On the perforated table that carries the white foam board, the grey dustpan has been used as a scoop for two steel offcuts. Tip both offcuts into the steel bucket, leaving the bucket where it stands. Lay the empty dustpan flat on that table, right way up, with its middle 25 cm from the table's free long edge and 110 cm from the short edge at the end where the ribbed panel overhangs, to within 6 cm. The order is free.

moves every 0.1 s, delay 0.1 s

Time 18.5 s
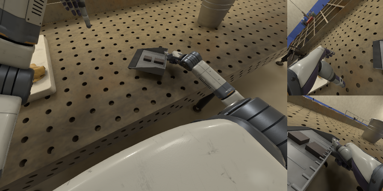C557 R540620395472592528508474596000t565596579i519529574m505530570r491528565l479530561e603599294 L443542365500600500546500411096t515512623i521394624m504394625r487393622l472396602e417545291

R501476499500500506500
R500484499
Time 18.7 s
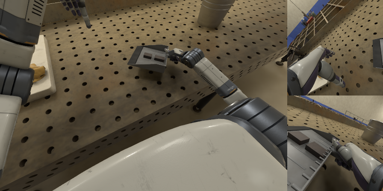C557 R540616395470591528508474596000t565596579i519529574m505530570r491528565l479530561e604597295 L443542365500600500546500411096t515512623i521394624m504394625r487393622l472396602e417545291

R500494499500500504500
hold
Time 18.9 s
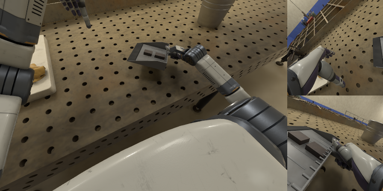C557 R540612395469591528509474596000t565596579i519529574m505530570r491528564l479530561e604596295 L443542365500600500546500411096t515512623i521394624m504394625r487393622l472396602e417545291

hold
R500497499501500503500
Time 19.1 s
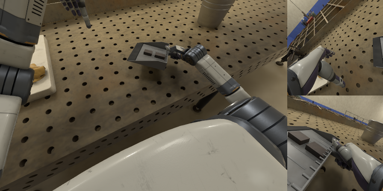C557 R540612395468591527509474596000t565596579i519529574m505530570r491528564l479530561e604596295 L443542365500600500546500411096t515512623i521394624m504394625r487393622l472396602e417545291

hold
hold
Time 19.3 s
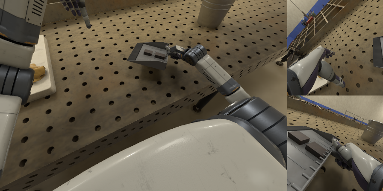C557 R540612395468591528509474596000t565596579i519529574m505530570r491528564l479530561e604596295 L443542365500600500546500411096t515512623i521394624m504394625r487393622l472396602e417545291

R500495499 L500498499
R500491499e501493501 L500494499e500495500
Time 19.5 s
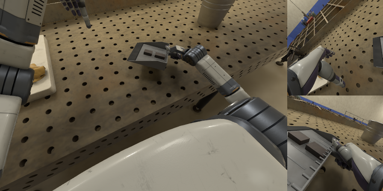C557 R540612395468591528509473596000t565596579i519529574m505530570r491528564l479530561e604597295 L443542365500600500546500411096t515512623i521394624m504394625r487393622l472396602e417545291

R500485499e501486500 L500487499e500488500
R500479499e500480500 L500481498e500482500
